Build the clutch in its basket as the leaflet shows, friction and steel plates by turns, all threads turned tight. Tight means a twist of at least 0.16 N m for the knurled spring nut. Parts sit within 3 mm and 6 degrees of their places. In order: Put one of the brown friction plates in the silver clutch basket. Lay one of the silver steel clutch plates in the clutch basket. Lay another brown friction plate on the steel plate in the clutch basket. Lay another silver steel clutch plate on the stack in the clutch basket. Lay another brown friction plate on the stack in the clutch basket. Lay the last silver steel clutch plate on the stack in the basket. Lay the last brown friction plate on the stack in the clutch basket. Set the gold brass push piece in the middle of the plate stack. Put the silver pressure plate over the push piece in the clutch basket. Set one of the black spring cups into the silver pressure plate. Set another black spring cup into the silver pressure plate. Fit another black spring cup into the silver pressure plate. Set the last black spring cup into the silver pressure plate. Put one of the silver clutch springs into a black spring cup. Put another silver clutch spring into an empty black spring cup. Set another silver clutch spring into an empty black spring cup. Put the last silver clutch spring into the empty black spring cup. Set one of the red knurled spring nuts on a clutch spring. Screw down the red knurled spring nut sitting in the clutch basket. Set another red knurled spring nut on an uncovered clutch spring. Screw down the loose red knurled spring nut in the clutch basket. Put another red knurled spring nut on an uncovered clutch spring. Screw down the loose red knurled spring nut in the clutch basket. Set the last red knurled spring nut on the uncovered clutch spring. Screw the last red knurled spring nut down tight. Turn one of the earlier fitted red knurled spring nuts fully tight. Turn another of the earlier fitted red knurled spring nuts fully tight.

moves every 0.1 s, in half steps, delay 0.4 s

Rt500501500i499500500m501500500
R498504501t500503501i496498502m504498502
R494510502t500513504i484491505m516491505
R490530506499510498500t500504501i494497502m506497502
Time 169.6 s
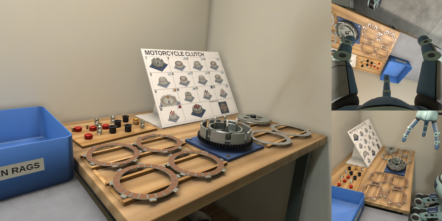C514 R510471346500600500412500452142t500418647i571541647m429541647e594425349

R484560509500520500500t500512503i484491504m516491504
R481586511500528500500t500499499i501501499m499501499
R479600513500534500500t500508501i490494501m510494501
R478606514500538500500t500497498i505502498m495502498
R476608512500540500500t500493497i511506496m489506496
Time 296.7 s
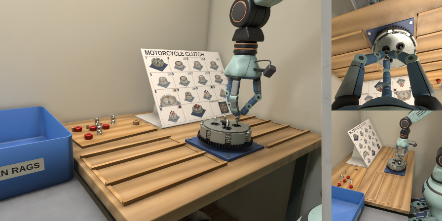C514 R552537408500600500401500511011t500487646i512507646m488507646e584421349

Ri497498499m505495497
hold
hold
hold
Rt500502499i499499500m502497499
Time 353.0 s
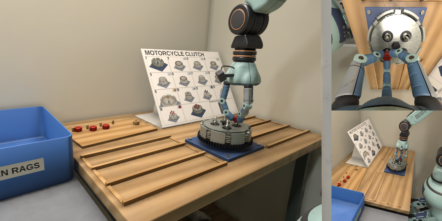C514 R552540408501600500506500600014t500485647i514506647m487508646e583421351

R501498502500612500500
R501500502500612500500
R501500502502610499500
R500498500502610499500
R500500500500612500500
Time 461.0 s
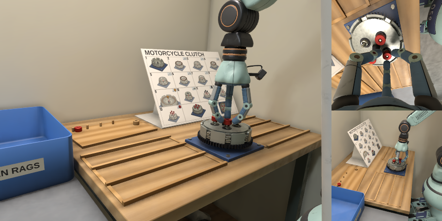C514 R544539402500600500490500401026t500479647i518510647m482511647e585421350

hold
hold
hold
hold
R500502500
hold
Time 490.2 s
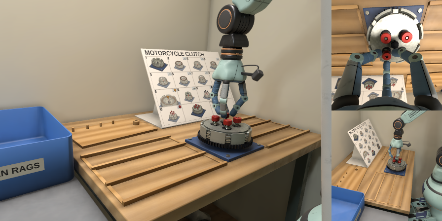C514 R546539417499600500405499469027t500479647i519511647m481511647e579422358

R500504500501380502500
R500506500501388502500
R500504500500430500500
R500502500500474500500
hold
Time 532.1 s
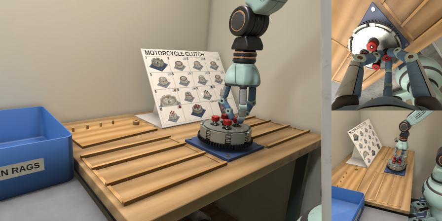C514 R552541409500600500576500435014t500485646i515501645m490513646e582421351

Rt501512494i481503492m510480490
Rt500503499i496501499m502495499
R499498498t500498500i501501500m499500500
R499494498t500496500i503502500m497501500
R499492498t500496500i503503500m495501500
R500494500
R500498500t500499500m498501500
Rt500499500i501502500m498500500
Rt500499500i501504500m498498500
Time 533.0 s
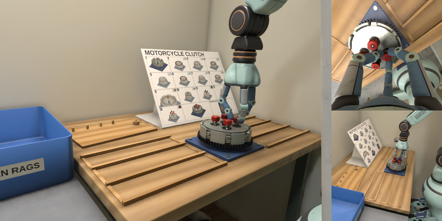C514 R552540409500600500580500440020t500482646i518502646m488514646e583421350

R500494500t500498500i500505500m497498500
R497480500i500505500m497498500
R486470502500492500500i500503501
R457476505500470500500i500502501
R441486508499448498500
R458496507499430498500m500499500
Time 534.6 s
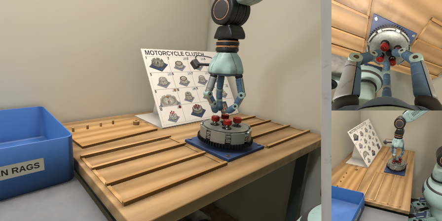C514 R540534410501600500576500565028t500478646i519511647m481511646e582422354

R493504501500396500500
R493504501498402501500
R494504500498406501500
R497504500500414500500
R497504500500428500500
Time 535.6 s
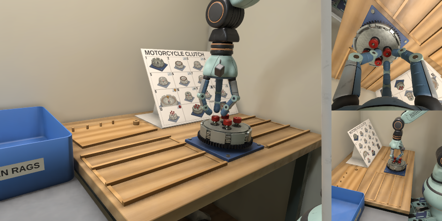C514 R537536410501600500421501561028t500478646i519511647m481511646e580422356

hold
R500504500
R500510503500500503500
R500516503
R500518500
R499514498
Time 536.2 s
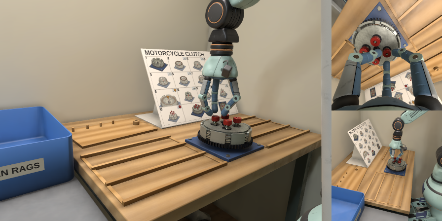C514 R537536410501600500415501553028t500478646i519511647m481511646e580422357

R500508500
hold
hold
hold
R500500500500506500500t500504501i495498500m503498501
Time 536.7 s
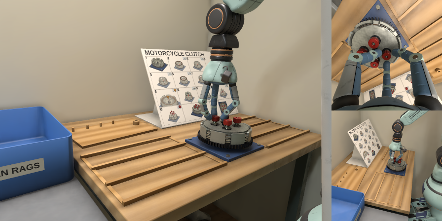C514 R537540411500600500415500553028t500478646i519511647m481511646e578423359

R500500500500516500500
R500500500500532500500t500504500i495497500m504498500
R500500500500546500500t500506500i495497500m505497500
R500500500500552500500t500506500i499499500m505497500
R500500500500552500500t500501499i498499499m501499499
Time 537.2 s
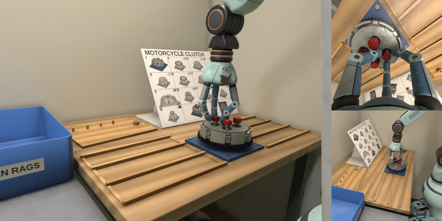C514 R537540411499600500418500558023t500481647i516510647m483510647e578423359

R500500500500552500500t500508495i489494493m509494494
R500502500500554500500t500514492i480489488m517489489
R500500500500554500500
R500498500500554500500t500514493m516489490
R500500500500554500500
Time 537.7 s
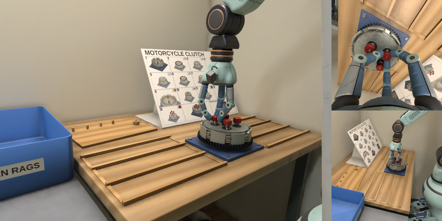C514 R537540411499600500453500588017t500483647i515508647m486509647e579423358

R500500500500554500500t500515492i481489489m516488489
R499498498500554500500m516487489
R499498498500554500500t500516491i479489487m517486488
R500498500500552500500m518486488
R498498501500552500500t500518491i477487485m520485486
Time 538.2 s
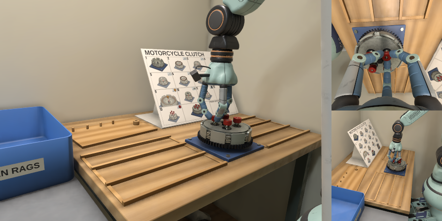C514 R537540411499600500501500600015t500484646i514507646m488509646e579423358

R498498501500554500500t500518490m520484485
R500498500500556500500t500519490i476487484
R499498498500554500500
R497498500500554500500
R498498501500554500500
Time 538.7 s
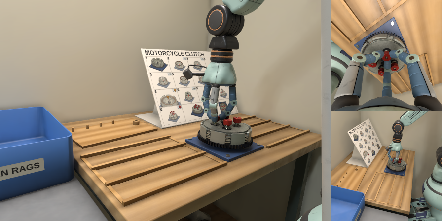C514 R537540411500600500549500587015t500484646i513507646m488509646e578423359

R498498501500554500500
R498498501500554500500
R498498501500554500500m520482485
R498498501500554500500
R498498501500552500500
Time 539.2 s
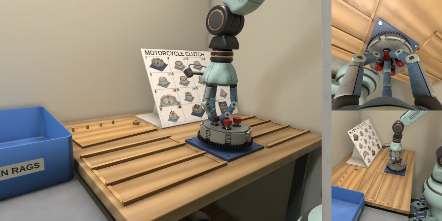C514 R537540411500600500585500553015t500484646i513507646m488509646e578423359

R497500503500540500500i474490484m518481485
R498500504500526500500
R500498503500520500500i472493484
R500500500500518500500
R500500500500518500500i474495485m519480485
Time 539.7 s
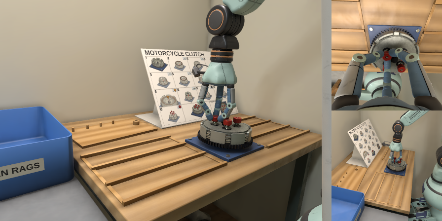C514 R537540410500600500600500510015t500484646i515504646m489509646e578423359

R500498500500520500500
R500500500500532500500i473496485m518478484
R499500498500544500500
R499498498500538500500i473498485m517476484
R500500500500526500500i472500485m515474484
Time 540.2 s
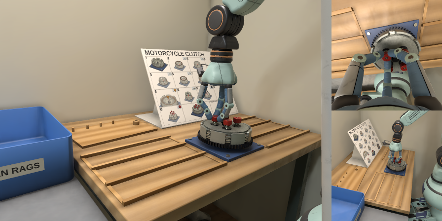C514 R537540411500600500600500492014t500485646i514503646m488510646e578423359

R500500500500520500500t501518490i471502485m514473484
R500500500500498500500
Rt501518490i471504486m514471484
hold
Rt501518490i471505486m514470483
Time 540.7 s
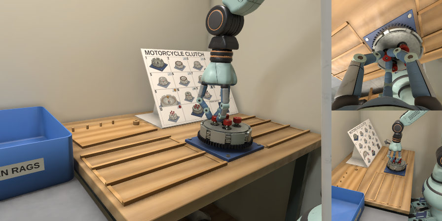C514 R537541411499600500593500464014t500485646i514501646m490513646e578423359

hold
Rt501515492i476504489m513476487
R499500498t500506498i491501497m505490497
R499498498t500499500i501500500m499500500
R499496498502502499500t500497500i502502500m497501500
R499492498t500495500i503503500m495502500
Rt500494500i504507500m493499500
R502496499t500496500i504507500m494498500
Rt500498500i502507500m496497500
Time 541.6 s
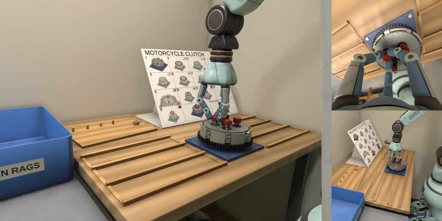C514 R537540411500600500595500468018t500483646i517501646m488514646e578423359

Ri500504500
R500500500t500494500i503505500m495502500
R500484500t500484500i513509500m486507500
R504466499497500500500
R515446490
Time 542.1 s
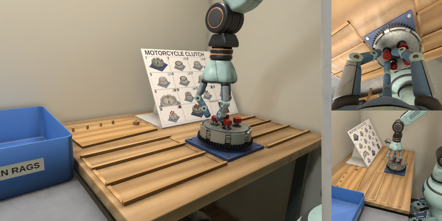C514 R537539411500600501595500468028t500478646i520510646m481512646e579422358

R527432482
R540422473
R548418470
R543432474
R533454480
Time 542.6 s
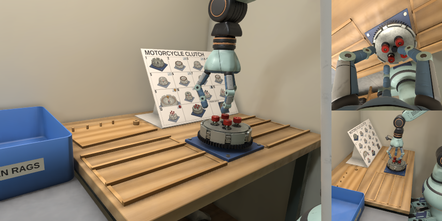C514 R539530409500600499595500468058t500463646i532519646m468518646e582422354

R521474487
R512488492
R507496496
hold
hold
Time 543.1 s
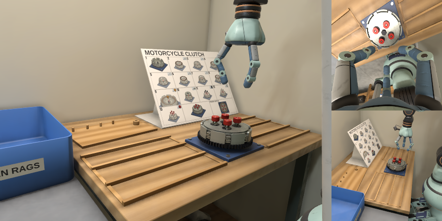C514 R550514403500600500595500468060t500462646i533519646m467519646e593421336

hold
hold
hold
hold
hold
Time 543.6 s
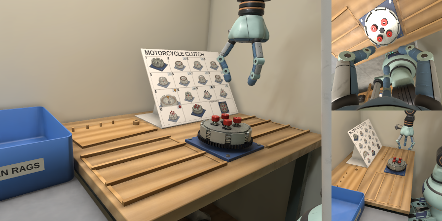C514 R551513402500600499595500467060t500462646i533519646m467519646e594421333

hold
hold
hold
hold
hold
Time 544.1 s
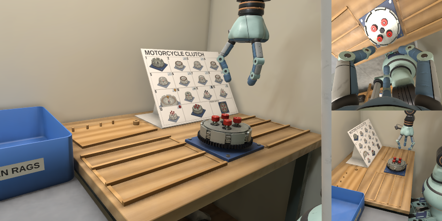C514 R551513402500600499595500467060t500462646i533519646m467519646e594421333

done
